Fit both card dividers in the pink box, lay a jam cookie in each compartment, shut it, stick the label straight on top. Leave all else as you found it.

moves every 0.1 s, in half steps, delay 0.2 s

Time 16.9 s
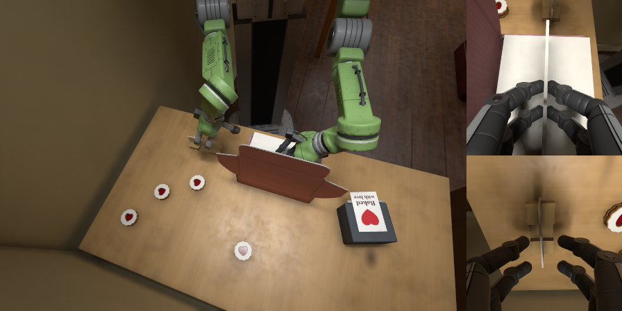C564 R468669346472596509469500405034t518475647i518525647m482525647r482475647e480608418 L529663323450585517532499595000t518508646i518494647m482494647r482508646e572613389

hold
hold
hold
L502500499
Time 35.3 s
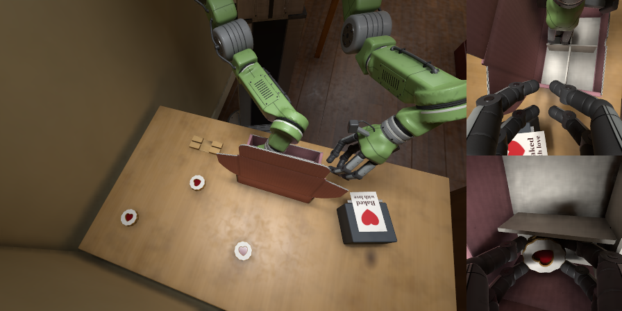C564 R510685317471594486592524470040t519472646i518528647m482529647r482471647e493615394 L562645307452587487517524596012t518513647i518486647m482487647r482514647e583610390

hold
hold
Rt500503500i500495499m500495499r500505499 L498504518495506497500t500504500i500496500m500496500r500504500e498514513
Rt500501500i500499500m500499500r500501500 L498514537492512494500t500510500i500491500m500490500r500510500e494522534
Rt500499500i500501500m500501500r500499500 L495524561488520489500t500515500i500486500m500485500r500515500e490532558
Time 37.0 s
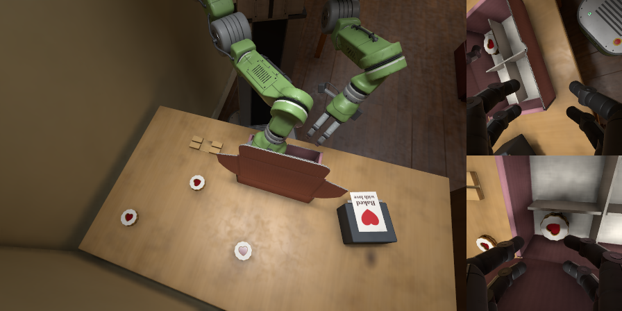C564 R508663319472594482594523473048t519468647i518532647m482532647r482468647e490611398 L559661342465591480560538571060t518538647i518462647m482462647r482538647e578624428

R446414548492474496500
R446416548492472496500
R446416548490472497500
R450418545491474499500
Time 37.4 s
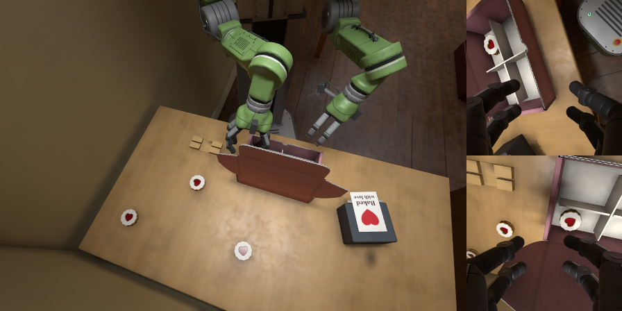C564 R498646328480594472598518489048t519468647i518532647m482532647r482468647e482609413 L559660342465591480560538571060t518538647i518462647m482462647r482538647e578624428

R452422544493476498500
R461438534495482497500
R473458526496486499500
R486480513
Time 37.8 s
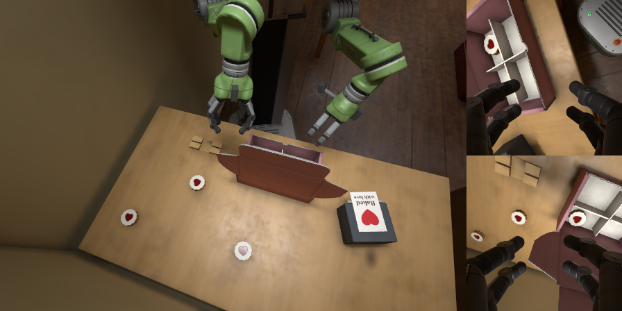C564 R489630335487592463599516505048t519468647i518532647m482532647r482468647e478607425 L559660342465591480560538571060t518538647i518462647m482462647r482538647e578624428

hold
R500498500500500500500
hold
hold
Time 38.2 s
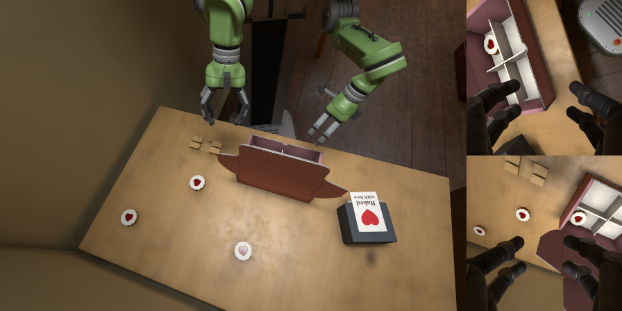C564 R487628337488592462598516508048t519468647i518532647m482532647r482468647e478606427 L559660342465592480560538571060t518538647i518462647m482462647r482538647e578624428

B501499500
B507493500
B517483500
B529471500
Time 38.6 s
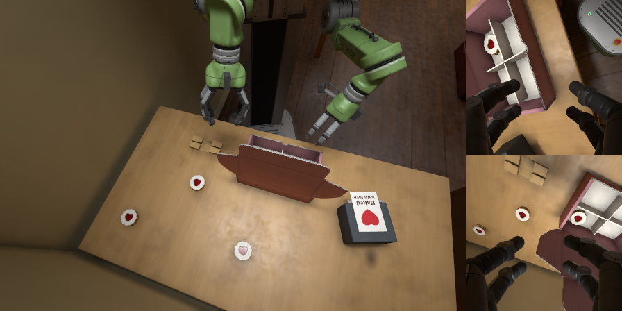C564 R487627337488592462598516508048t519468647i518532647m482532647r482468647e477606426 L559660341465591480560538571060t518538647i518462647m482462647r482538647e577624427

B536464499
B537463499
B532468499
B522478500
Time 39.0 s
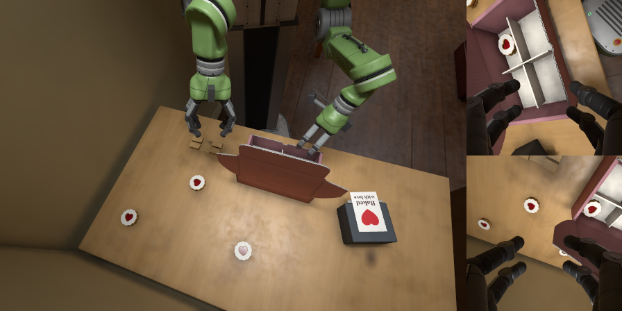C564 R474628322488592462598516508048t519468647i518532647m482532647r482468647e465606412 L546660327465592481560538571060t518538647i518462647m482462647r482538647e565624413

hold
hold
hold
hold
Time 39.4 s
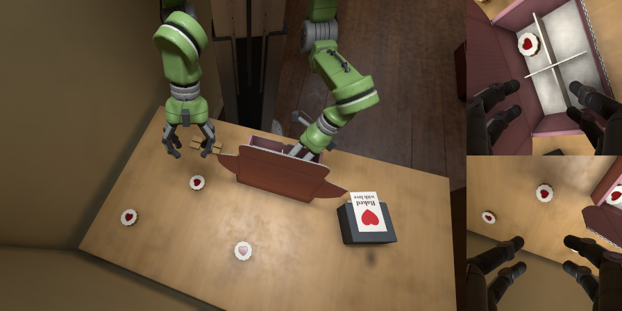C564 R468628316489592462598515508048t519468647i518532647m482532647r482468647e459606407 L540661320465592481560538571060t518538647i518462647m482462647r482538647e560624408

hold
hold
hold
hold
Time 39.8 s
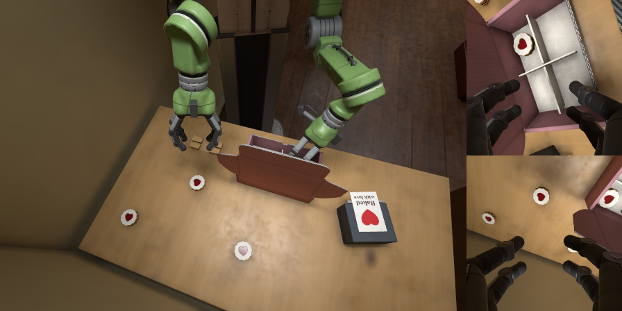C564 R469627317488592462598516508048t519468647i518532647m482532647r482468647e460606406 L542660322465591480560538571060t518538647i518462647m482462647r482538647e560624408

hold
R505496509
R504498505
R504504488502496499500t500494500i500506500m500506500r500494500
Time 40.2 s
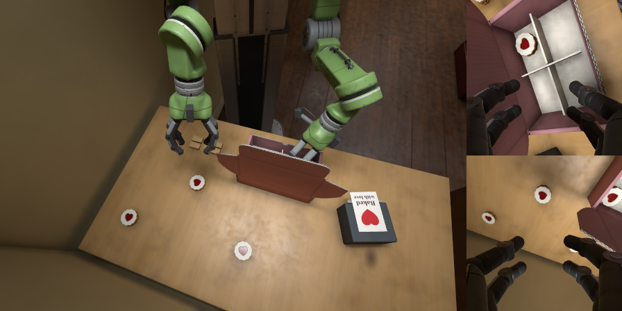C564 R469627317488592462598516508048t519468647i518532647m482532647r482468647e460606406 L541660321465592481560538571060t518538647i518462647m482462647r482538647e560624408

R509514465504490499500t500491500i500509500m500509500r500491500
R520526440508480497500i500508500m500508500r500492500
R531538422510474499500
R538546413509472497500
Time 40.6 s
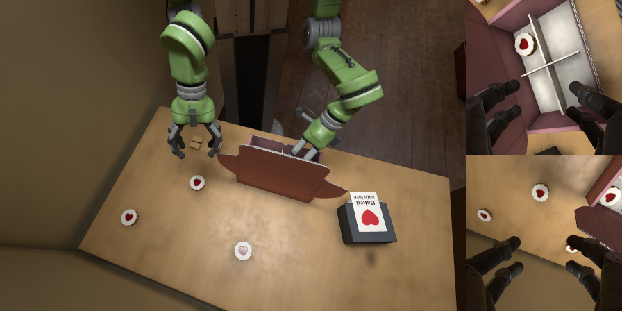C564 R471630310492593464598515515062t519461647i518539647m482539647r482461647e461607400 L541660321465592480560538571060t518538647i518462647m482462647r482538647e560624408

R542554412509470497500
R543558416508472497500
R544560418505474496500
R543562420505474496500
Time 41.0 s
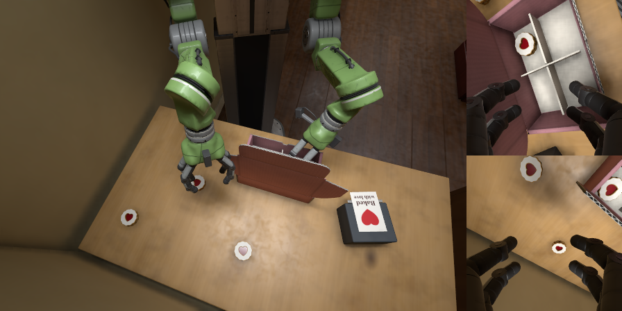C564 R480641293499596471593511535065t519459647i518540647m482540647r482460647e465608382 L541660321465592481560538571060t518538647i518462647m482462647r482538647e560624408

R543564420505474496500
R542566418505476496500
R544564418505476496500
R543564420507476496500
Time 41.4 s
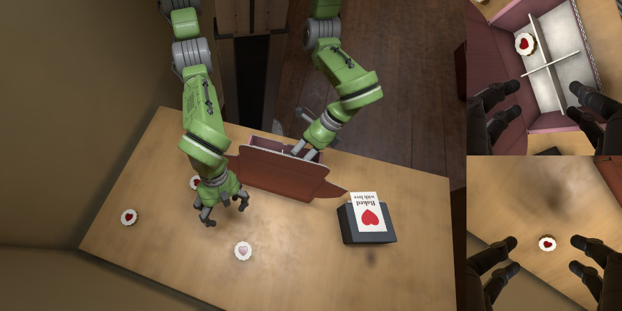C564 R489654276506597476586507551065t519459647i518540647m482540647r482460647e469608365 L541660321465592480560538571060t518538647i518462647m482462647r482538647e560624408

R543562422509476495500
R536556437507482496500
R523546461503488497500
R509532484500494500500
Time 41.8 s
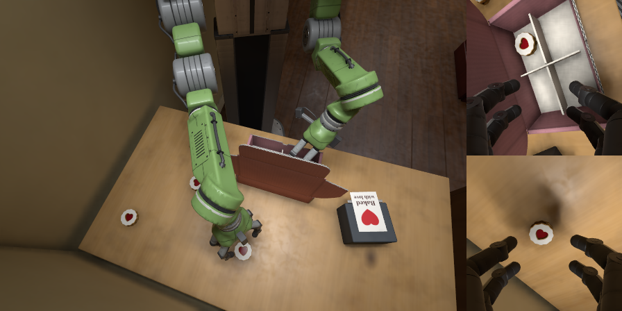C564 R497667260512598484577501564065t519459647i518540647m482540647r482460647e473602346 L541660321465592481560538571060t518538647i518462647m482462647r482538647e560624408

R503514497
hold
hold
R499502503t500501500i500499500m500499500r500501500
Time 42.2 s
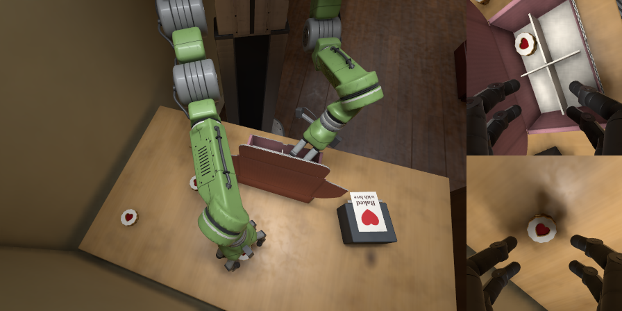C564 R499671258513598485575500566065t519459647i518540647m482540647r482460647e474601342 L541660321465592480560538571060t518538647i518462647m482462647r482538647e560624408

R498514501500494500500t500505500i500495500m500495500r500505500
R498528501499488498500
R496544499499484498500t500505500i500495500m500495500r500505500
R496552499499484498500m500497500r500503500
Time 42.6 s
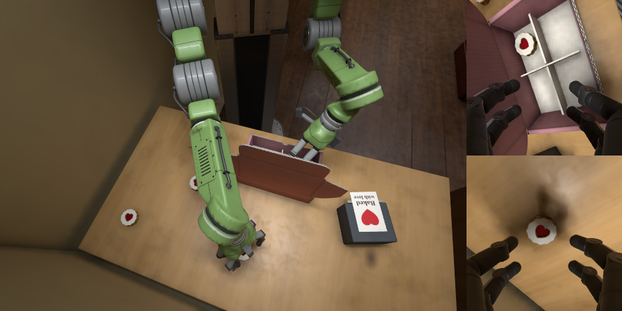C564 R499674258514598486572500569058t519463647i518537647m482537647r482463647e474602342 L541660321465592481560538571060t518538647i518462647m482462647r482538647e560624408

R496552501500488500500t500506499i500491499m500491499r500509499
R498544501t500502500i500497500m500498500r500502500
R499532503t499500500i500500499
R499522503t500498500i500503500m500503500r500497500
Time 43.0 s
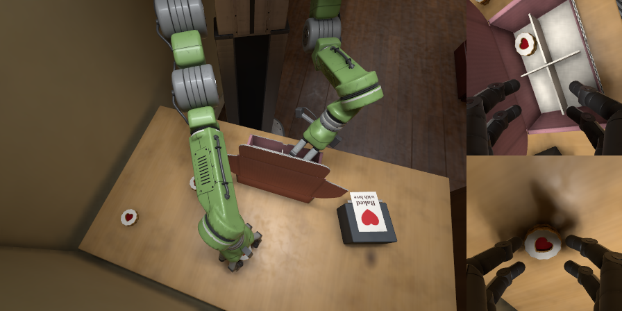C564 R498685257515598487566500575047t519468646i518531646m482531646r482469646e474602338 L541660321465592481560538571060t518538647i518462647m482462647r482538647e560624408

R499512504t500499500
hold
hold
hold
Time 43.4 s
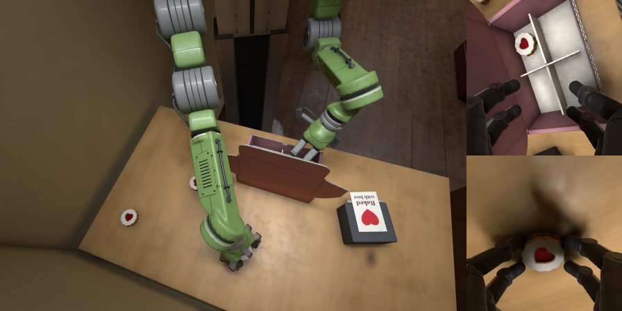C564 R498688258515598487566500575051t518466646i518533646m482534646r482466646e474602338 L541660321465592481560538571060t518538647i518462647m482462647r482538647e560624408

Rt500505500i500496500m500495500r500505500 Lt500503500i500497500m500497500r500503500
hold
Lt500502500
Rt500505500i500496500m500495500r500505500 Lr500501500
Rt500499500i500496500m500500501r500505500
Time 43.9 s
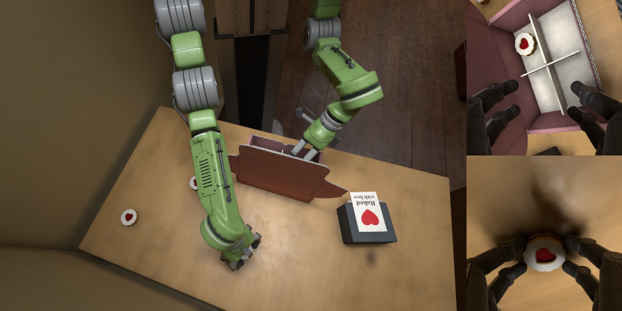C564 R498688258515598487566500575044t518470646i518531646m482530647r482470647e474602338 L541660321465592481560538571065t518540647i518460647m482460647r482540647e560624408

Rt500499500i500496500m500501500r500500501
Rt500503499m500494498r500504499
Rt500507498i500492498m500490497r500509497
hold
Rt500506499i500491498r500508498
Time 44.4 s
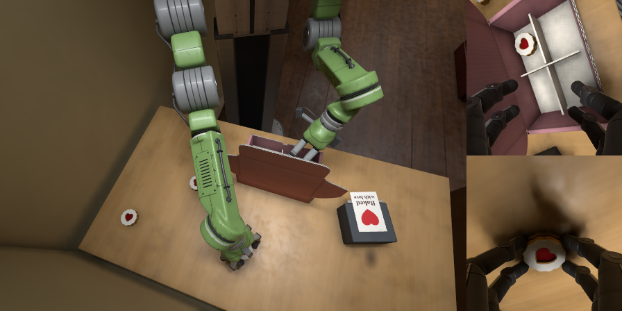C564 R498688258515598487566500575043t518471646i518530646m482530646r482471647e474602338 L541660321465592481560538571065t518540647i518460647m482460647r482540647e560624408

Ri500492499
hold
Rt500505499
hold
hold
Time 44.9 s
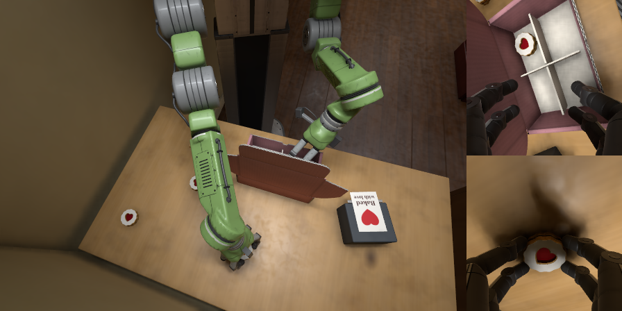C564 R498688258515598487566500575041t519472646i518529646m482529646r482472646e474602338 L541660321465592481560538571065t518540647i518460647m482460647r482540647e560624408

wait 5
R498486501 L489498504499504498500
R495464504 L467500509497510497500
R475444515499504498500 L438500517495518491500
R444440534499510498500 L411502524494526487500
R419442547501516496500 L395500527491530486500
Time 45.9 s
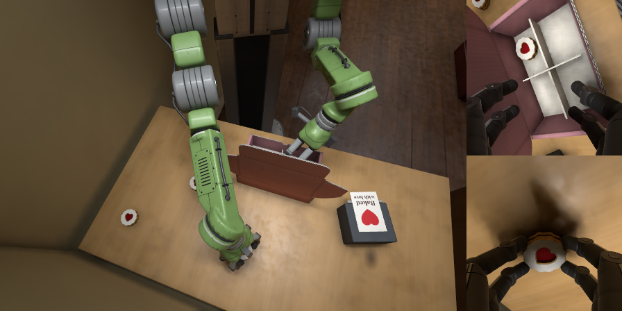C564 R496682258515598487567500574041t519472646i518529647m482529646r482472646e473603341 L535661322466592481565537566065t518540647i518459647m482460647r482540647e560624409

R406446553501518496500 L389500527492532488500
R402450554501520496500 L388500525494534487500
R402454554503520497500 L390504525494534487500
R404454554503520497500e466510549 L389504523494534487500
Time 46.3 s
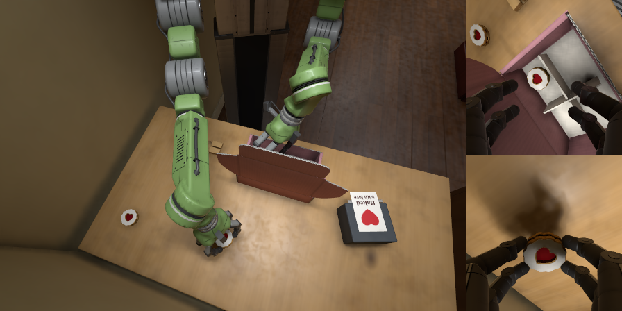C564 R479671268516597484575498566041t519472646i518529647m482529646r482472646e464609355 L513661328472595483582533548065t518540647i518459647m482460647r482540647e560624406

R404454554503518495500e467510547 L389502523494532487500
R402454554501518496500 L389502523494532487500
R400452555501520497500 L391502520494534487500
R402452554503520497500 L391504516493536485500
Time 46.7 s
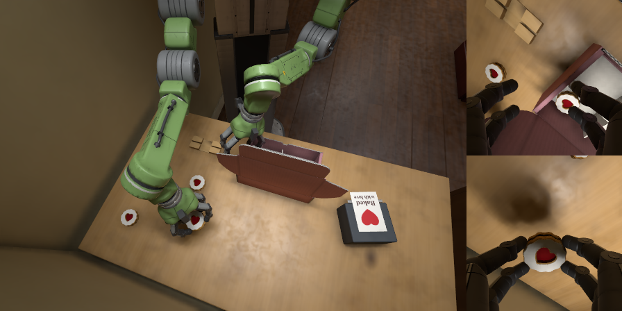C564 R459662278517597482583495555041t519472646i518529647m482529646r482472646e457611366 L491662332478596485593525526065t518540647i518459647m482460647r482540647e553623397

R402452554503520495500 L392506505495536485500
R404454554503520495500 L400510485495538485500
R406454553501518497500 L413514456496542482500
R417458547501516497500 L436518429496544482500
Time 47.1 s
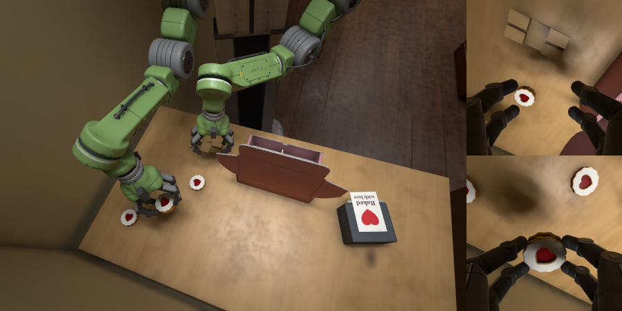C564 R439652289518596480590492543041t519472646i518529647m482529646r482472646e452608373 L469664332486598486599515500065t518540647i518459647m482460647r482540647e537620388

R436468536501512497500i500491498m500492499r500507499 L461520410497540484500
R462480524502508499500 L484524417498530488500
L497526440497520492500
L504522469497510497500
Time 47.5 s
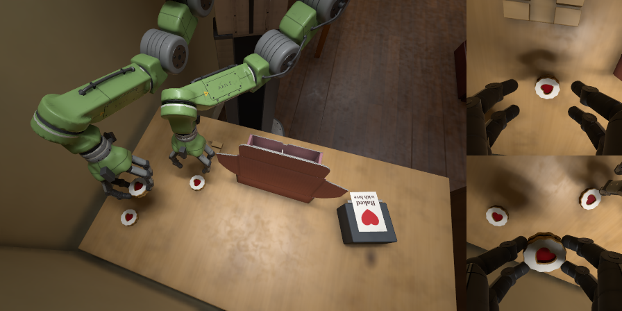C564 R425646296517596479593491535041t519472646i518529646m482529646r482472646e449605376 L458668317494599488596502473065t518540647i518459647m482460647r482540647e522612374

L506512487497504499500
L506502498
R501498504
hold
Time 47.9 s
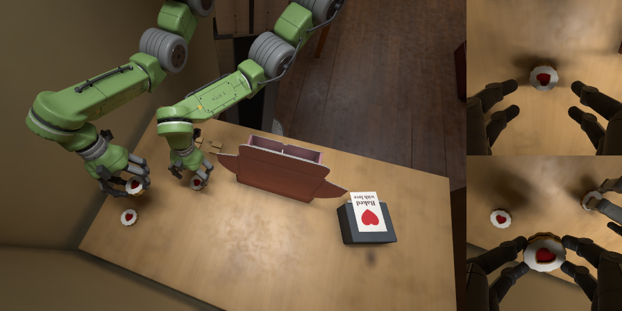C564 R425645296517596480594491534041t519472646i518529646m482529646r482472646e449605376 L459672312496599487595500468065t518540647i518459647m482460647r482540647e520610371

hold
hold
R504498501
L504498501
